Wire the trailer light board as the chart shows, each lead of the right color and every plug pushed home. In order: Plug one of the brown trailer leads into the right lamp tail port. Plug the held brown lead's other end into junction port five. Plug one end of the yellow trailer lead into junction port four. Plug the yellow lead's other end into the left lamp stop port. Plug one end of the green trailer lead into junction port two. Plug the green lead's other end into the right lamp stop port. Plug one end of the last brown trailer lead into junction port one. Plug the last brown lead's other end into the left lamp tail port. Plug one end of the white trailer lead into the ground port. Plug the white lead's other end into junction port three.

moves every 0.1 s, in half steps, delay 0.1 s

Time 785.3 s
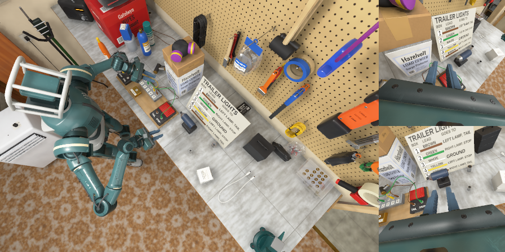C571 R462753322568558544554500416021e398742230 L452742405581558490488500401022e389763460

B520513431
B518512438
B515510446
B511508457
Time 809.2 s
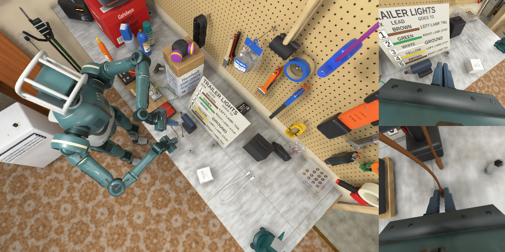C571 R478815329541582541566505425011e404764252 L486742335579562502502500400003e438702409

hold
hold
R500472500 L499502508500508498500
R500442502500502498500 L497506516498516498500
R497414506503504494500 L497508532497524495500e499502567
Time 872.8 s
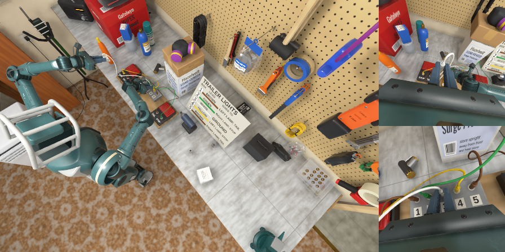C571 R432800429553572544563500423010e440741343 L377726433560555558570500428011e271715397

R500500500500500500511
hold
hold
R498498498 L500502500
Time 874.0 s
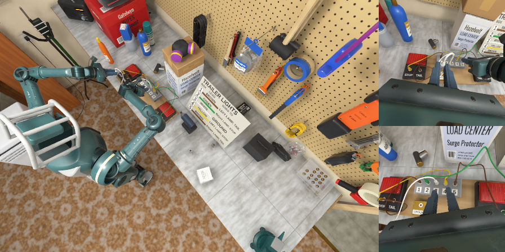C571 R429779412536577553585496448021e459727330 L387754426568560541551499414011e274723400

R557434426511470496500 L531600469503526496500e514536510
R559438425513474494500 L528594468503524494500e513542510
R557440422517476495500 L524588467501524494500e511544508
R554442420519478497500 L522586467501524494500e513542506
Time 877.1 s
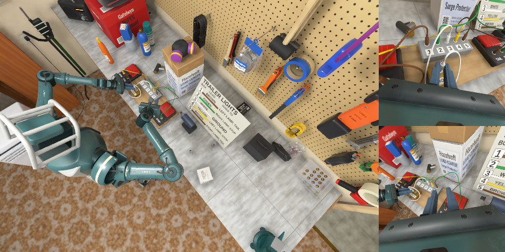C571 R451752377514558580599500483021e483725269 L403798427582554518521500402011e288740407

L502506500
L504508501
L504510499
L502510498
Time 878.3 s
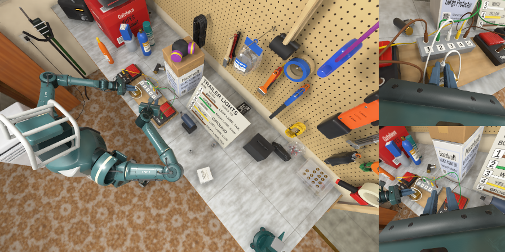C571 R451752376514558580599500483021e483725269 L404802427583553518521500402011e289745407

L498526500
L498526500499500504500
L498528500
hold
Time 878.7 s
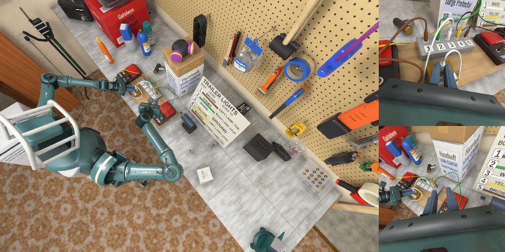C571 R451752376514558581599500483021e483725269 L404803427583552518521501402011e289747406

L500504502499500504500
hold
hold
hold
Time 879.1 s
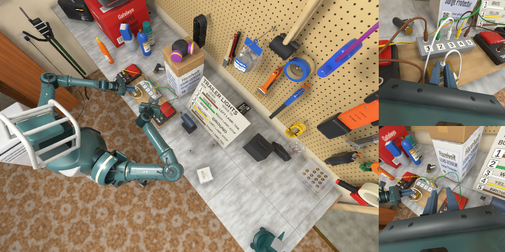C571 R451752377514558580599500483021e483725269 L404803427583553517520500402011e289746406

hold
hold
L498502502497500504500
L498500502
hold
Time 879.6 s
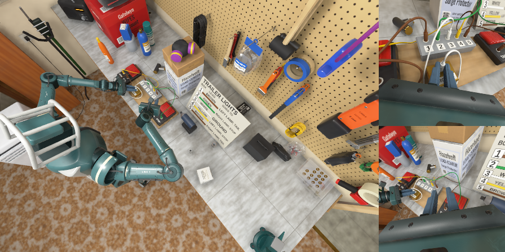C571 R451752377514558580599500483021e483725269 L404803427583554517520500402011e290745407

hold
R500500500500500500518 L498500500500498502530
hold
L500498500500500500500
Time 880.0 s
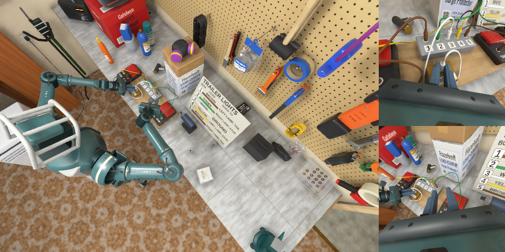C571 R451752377514558580599500483023e483725269 L404803427582555517521500402014e290744407

hold
hold
hold
L498498500
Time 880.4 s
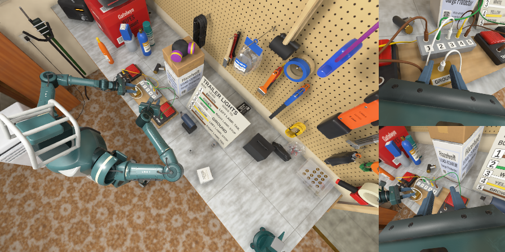C571 R451752377514558580599500483039e483725269 L404803427582555517521500402041e290744407

L484480497
L466458494500496500500
R498500500 L451432490500490502500
L439414486500484502500e429466474
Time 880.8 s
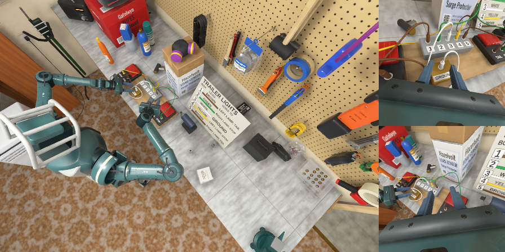C571 R451752377514558580599500483039e483725269 L400798426582555518522500402041e285742406

L438406482500480502500
L442406480497474504500
L448404483497472506500
L453400488499472504500
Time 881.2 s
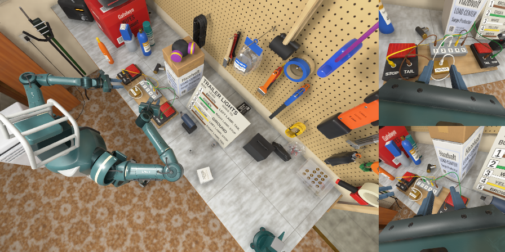C571 R451753377514558580599500483039e483724269 L385776422576557532539500408041e270735400

L466410496499474504500e484464487
L477426504497478504500
L487444508498486502500
L493462507500492502500
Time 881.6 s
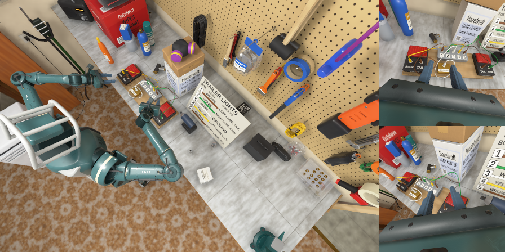C571 R451752377514558580599500483039e483725269 L378758421568559544555500416041e266729396

L495482503
L500494500500498500500
hold
L500500500
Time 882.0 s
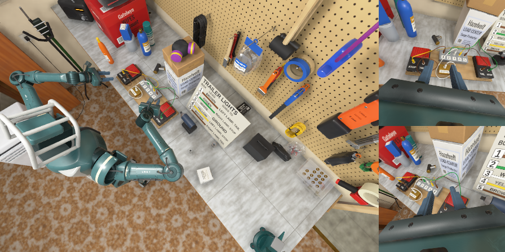C571 R451752377514558580599500483039e483725269 L377754422566559546557500418041e266727396

hold
hold
hold
R498500500 L500502500
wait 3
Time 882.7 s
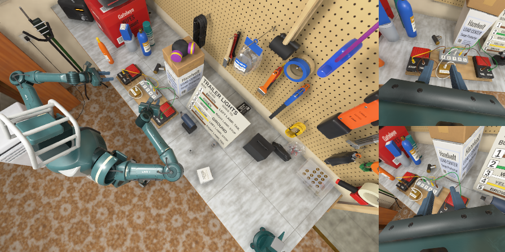C571 R450752377514558580599500483039e483725269 L377754422566559546557500418041e266727396

hold
hold
hold
hold
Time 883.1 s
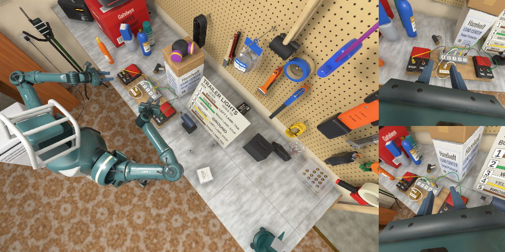C571 R450752377514558580599500483039e483725269 L377754422566559546557500418041e266727396

hold
hold
hold
hold
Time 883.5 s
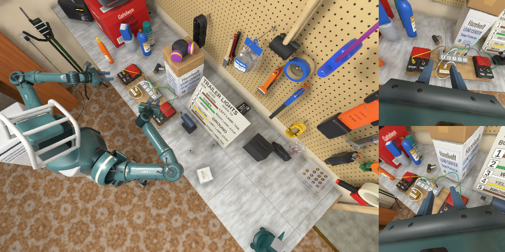C571 R450752377514558580599500483039e483725269 L377754422566559546557500418041e266727396

done
